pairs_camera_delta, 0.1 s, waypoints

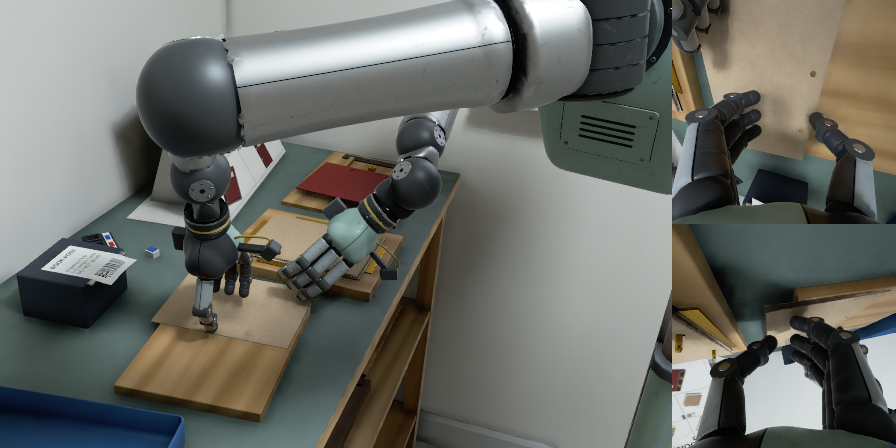R -59 82 1145, -75 61 25, -7 31 -95, 14, tips 0 -17 145, 23 15 147, 0 15 147, -23 15 147. L -169 115 1078, 1 76 65, -24 63 -74, 56, tips 0 39 146, 23 -35 146, 0 -35 146, -23 -35 146. Base. Camera 654, 5 -89 -46

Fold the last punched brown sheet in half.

R: position x=-1 y=+0 z=+0 rotation rx=+0.1 ry=-0.4 rz=-0.5 grip=+1 thumb thumb_x=+0 thumb_y=+0 thumb_z=+0 index index_x=+0 index_y=+0 index_z=+0 middle middle_x=+0 middle_y=+0 middle_z=+0 ring ring_x=+0 ring_y=+0 ring_z=+0 | L: position x=-1 y=+12 z=+11 rotation rx=-0.2 ry=+1.1 rz=+0.4 grip=-2 thumb thumb_x=+0 thumb_y=-1 thumb_z=-1 index index_x=+0 index_y=+0 index_z=+0 middle middle_x=+0 middle_y=+1 middle_z=+0 ring ring_x=+0 ring_y=-1 ring_z=+0 | base forward=-1 left=+0 turn_left=+0.0
